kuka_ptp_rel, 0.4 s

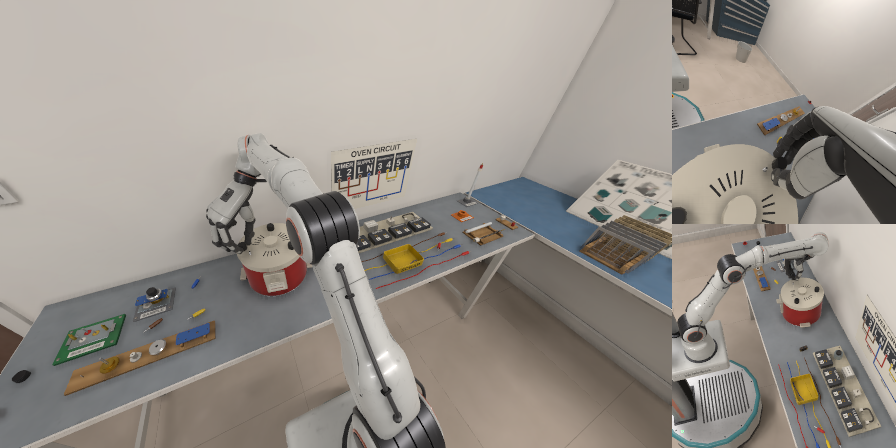R joints -8 35 60 -7 121 -151, 619 200 197, -1 -1 -100, -48 88 0, 17, tips 21 46 176, 34 84 178, 8 85 178, -15 61 79, -31 60 73. Torso joints 384. Camera 22 124 682, 73 -30 -61, -38 -92 0

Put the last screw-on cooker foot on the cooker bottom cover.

PTP_REL {A1 1.05, A2 -1.63, A3 2.80, A4 0.02, A5 -0.58, A6 -1.20}
GRIP(1.9)
